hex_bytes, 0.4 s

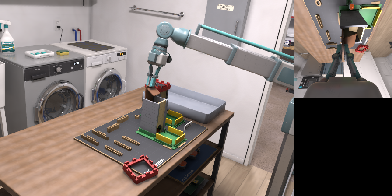R 53 371 1128, -16 96 -22, 81 0 -58, 4. Base. Camera 609, 4 36 93, 100 -10 0

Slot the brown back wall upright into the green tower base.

88D7FD9FE800800800FFF800800800
